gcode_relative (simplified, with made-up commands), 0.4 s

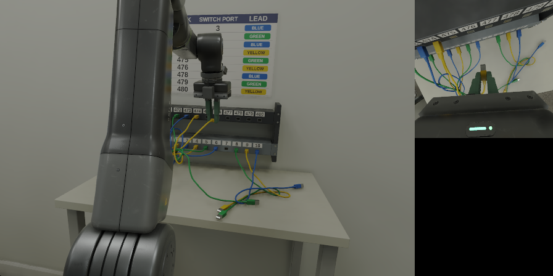R 578 163 1023, 18 3 -98, 17 -99 0, 12. Base. Camera -145 -244 1144, 84 50 -22, 51 -86 3

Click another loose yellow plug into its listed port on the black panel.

G91 G1 X44.1 Y17.1 Z-0.3 A0.4 B-1.9 C9.0 S0.4
